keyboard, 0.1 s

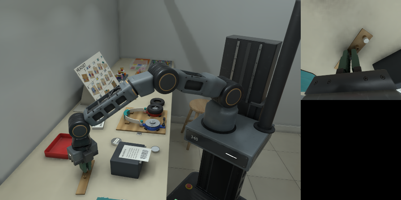R -234 597 616, 1 100 0, 72 -1 69, 8. Base. Camera 621, 1 44 90, 100 -3 0

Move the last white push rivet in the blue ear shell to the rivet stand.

> r1 z10
